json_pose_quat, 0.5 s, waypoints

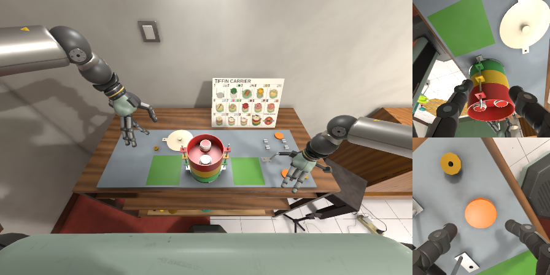R 417 -413 68, 2 0 -100, -86 50 -2, 60, tips 0 -40 145, 23 103 129, 0 38 147, -23 102 130. L 509 235 283, -10 -36 -93, 90 -42 6, 45, tips 0 44 145, 23 -92 137, 0 -18 157, -23 -92 137. Base. Head 0 52. Camera 130 -1 699, 61 0 -79, 0 -100 0
{"right": {"position": [0.417, -0.413, 0.068], "rotation": [0.008, -0.498, 0.867, -0.006], "gripper": 0.060, "thumb": [0.000, -0.040, 0.145], "index": [0.023, 0.103, 0.129], "middle": [0.000, 0.038, 0.147], "ring": [-0.023, 0.102, 0.130]}, "left": {"position": [0.509, 0.235, 0.283], "rotation": [0.127, 0.832, 0.521, -0.142], "gripper": 0.045, "thumb": [0.000, 0.044, 0.145], "index": [0.023, -0.092, 0.137], "middle": [0.000, -0.018, 0.157], "ring": [-0.023, -0.092, 0.137]}, "base": [0.000, 0.000, 0.000], "head": [-0.001, 0.907]}

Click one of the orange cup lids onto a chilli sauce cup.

{"right": {"position": [0.418, -0.413, 0.041], "rotation": [0.006, -0.498, 0.867, -0.007], "ring": [-0.023, 0.103, 0.129]}, "left": {"thumb": [0.000, 0.045, 0.145]}, "head": [0.001, 0.907]}
